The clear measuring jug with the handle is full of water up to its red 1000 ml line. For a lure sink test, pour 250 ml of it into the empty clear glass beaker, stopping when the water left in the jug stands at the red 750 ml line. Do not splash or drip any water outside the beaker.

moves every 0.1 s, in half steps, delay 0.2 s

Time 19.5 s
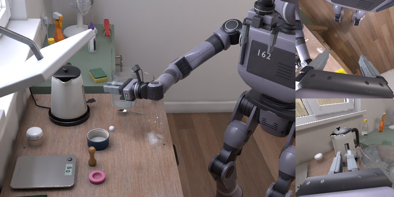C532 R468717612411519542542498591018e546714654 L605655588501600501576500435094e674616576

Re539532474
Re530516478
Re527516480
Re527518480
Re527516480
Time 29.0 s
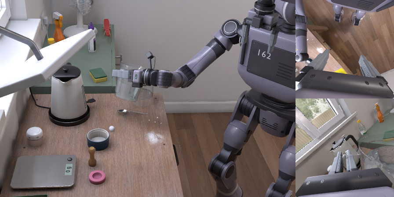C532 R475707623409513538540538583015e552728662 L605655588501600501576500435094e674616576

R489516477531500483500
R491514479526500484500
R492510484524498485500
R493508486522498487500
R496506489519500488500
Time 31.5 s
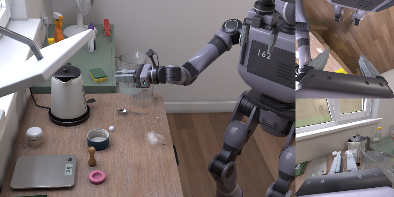C532 R481694592403520514513495599017e553716645 L605655588501600501576500435094e674616576

R555494441506464501500
R556498445506464501500
R557500452504464499500
R555502458506462499500
R556506462506462501500
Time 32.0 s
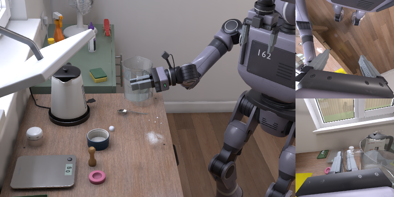C532 R494693577403520483482496598017e555720646 L605655588501600501576500435094e674616576

R555510468506462501500
R556514470504462501500
R553516478503464503500
R552522481505464503500
R550526487505464503500
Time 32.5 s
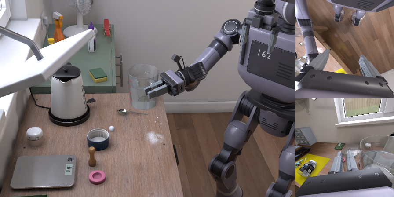C532 R509696567415521451450496586017e556726652 L605655588501600501576500435094e674616576

R549528491505464503500
R548534497503464503500
R547540501503462503500
R542548506503462503500
R539556509503464505500
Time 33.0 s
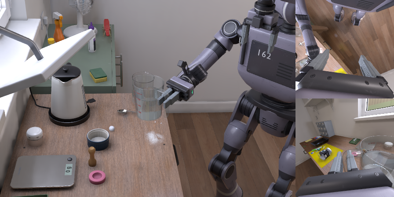C532 R523706563439521424422497562017e555733667 L605655588501600501576500435094e674616576

R532568512505468505500
R527576508505474505500
R516572502505484505500
R508564494503492503500
R500548490
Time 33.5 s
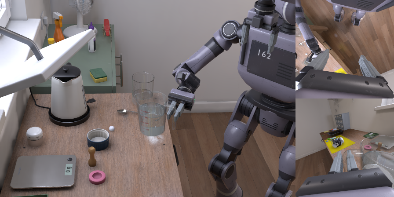C532 R532724565464522409407497537017e554735683 L605655588501600501576500435094e674616576

R500536490
R501524494504500507500
R503518497
R499510498503500505500
R500508498501500504500
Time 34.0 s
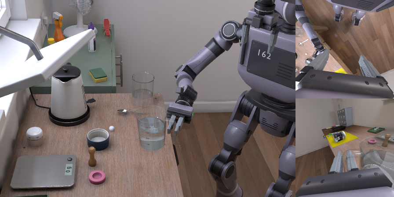C532 R533735563466522409406498535017e556737683 L605655588501600501576500435094e674616576

R500504500
R500502500
hold
hold
R500500500499500504512
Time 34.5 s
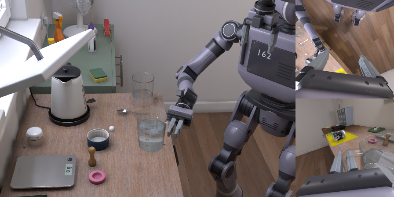C532 R533738562465522409406496535016e557738683 L605655588501600501576500435094e674616576

hold
hold
hold
hold
R500502500501500502500
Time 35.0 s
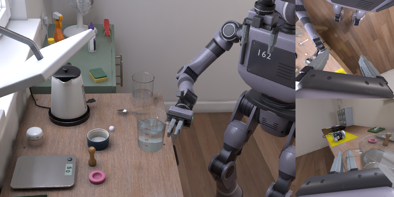C532 R533738562465521409406497535020e558738683 L605655588501600501576500435094e674616576

R501502502
R504506507
R507510514
R509512521
R512506526
